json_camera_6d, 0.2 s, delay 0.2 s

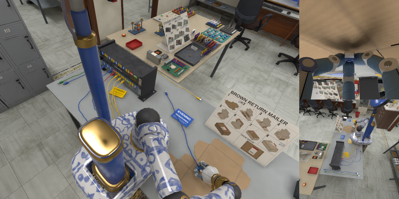R 284 383 905, -22 0 97, -90 -38 -21, 5, tips 0 -14 144, 12 7 145, -3 1 144. Base. Camera 944, 8 -64 -77
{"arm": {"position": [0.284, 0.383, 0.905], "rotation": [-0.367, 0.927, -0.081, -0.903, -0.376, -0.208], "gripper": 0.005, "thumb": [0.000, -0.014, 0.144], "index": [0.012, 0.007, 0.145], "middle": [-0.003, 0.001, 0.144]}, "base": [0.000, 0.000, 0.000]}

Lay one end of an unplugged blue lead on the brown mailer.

{"arm": {"position": [0.283, 0.397, 0.907], "rotation": [-0.353, 0.931, -0.090, -0.907, -0.364, -0.211], "gripper": 0.000, "thumb": [0.001, -0.002, 0.138], "index": [0.001, -0.006, 0.137], "middle": [-0.001, 0.000, 0.143]}, "base": [0.000, 0.000, 0.000]}
